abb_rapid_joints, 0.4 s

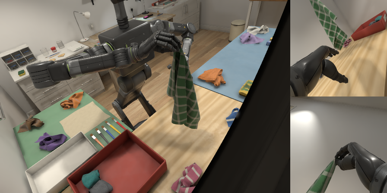R joints 131 64 -119 132 162 33 -56, 464 -107 1340, 75 54 -38, 30 23 92, 0, tips 16 45 122, 23 58 126, 4 57 125, -13 51 122, -28 54 109. L joints 15 70 -63 130 -46 -14 95, 313 124 905, 36 -44 -82, -57 60 -57, 95, tips 15 8 124, 21 -101 126, 4 -104 125, -13 -104 121, -28 -103 103. Torso joints 358. Base. Camera 843 -561 1619, -63 44 -64, 68 72 -17
T_ROB_R: MoveAbsJ [130.9,63.6,-118.5,131.6,161.9,32.8,-56.3], vmax, fine, tool0;
T_ROB_R: g_MoveTo 0.0;
T_ROB_R: Set_thumb [16.2,45.4,121.7];
T_ROB_R: Set_index [22.8,58.4,125.5];
T_ROB_R: Set_middle [3.9,56.7,124.9];
T_ROB_R: Set_ring [-12.5,51.5,121.6];
T_ROB_R: Set_little [-27.8,53.7,109.4];
T_ROB_L: MoveAbsJ [15.0,70.0,-63.4,130.3,-46.3,-13.5,94.7], vmax, fine, tool0;
T_ROB_L: g_MoveTo 95.2;
T_ROB_L: Set_thumb [15.2,7.9,124.0];
T_ROB_L: Set_index [21.1,-100.6,125.9];
T_ROB_L: Set_middle [4.2,-104.1,125.4];
T_ROB_L: Set_ring [-12.9,-104.2,121.4];
T_ROB_L: Set_little [-28.1,-102.8,103.1];
Set_torso [358.0];
Set_base [0.0,0.0,0.0];

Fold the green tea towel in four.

T_ROB_R: MoveAbsJ [125.9,66.2,-111.1,125.0,150.3,14.3,-44.5], vmax, fine, tool0;
T_ROB_R: g_MoveTo 0.5;
T_ROB_R: Set_thumb [17.5,61.5,114.4];
T_ROB_R: Set_index [20.6,43.7,119.5];
T_ROB_R: Set_middle [4.3,50.9,122.5];
T_ROB_R: Set_ring [-12.5,51.4,121.6];
T_ROB_R: Set_little [-27.8,53.6,109.4];
T_ROB_L: MoveAbsJ [0.9,66.9,-46.8,129.1,-54.2,-8.9,111.3], vmax, fine, tool0;
T_ROB_L: g_MoveTo 58.7;
T_ROB_L: Set_thumb [15.3,-14.5,124.4];
T_ROB_L: Set_index [21.1,-84.0,125.5];
T_ROB_L: Set_middle [4.2,-83.7,125.4];
T_ROB_L: Set_ring [-12.8,-82.3,121.3];
T_ROB_L: Set_little [-27.6,-88.5,109.6];
Set_torso [358.9];
Set_base [-0.1,0.0,0.0];
